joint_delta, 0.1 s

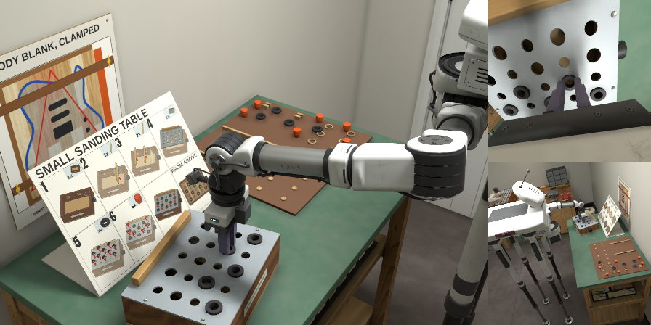R joints -104 103 99 98 78 78 -4, 540 431 962, 1 1 -100, 20 -98 -1, 19. Torso joints 687. Base. Camera 19 1117 1758, 47 -68 -57, -82 -57 0

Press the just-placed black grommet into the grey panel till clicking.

R499503499501496502500500 T499
